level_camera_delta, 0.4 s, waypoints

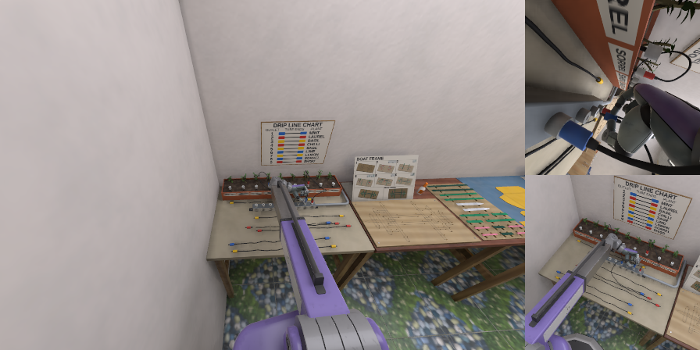R 278 818 728, 65 42 -63, 66 8 74, 0, tips 19 37 104, 21 59 105, 7 32 70, -8 29 63, -17 31 55. Base. Camera 893, 0 65 76, 100 0 0

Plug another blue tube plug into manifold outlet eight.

R498502496506500490501t500510492i500488493m500500499r499500499l501500500 B500500500
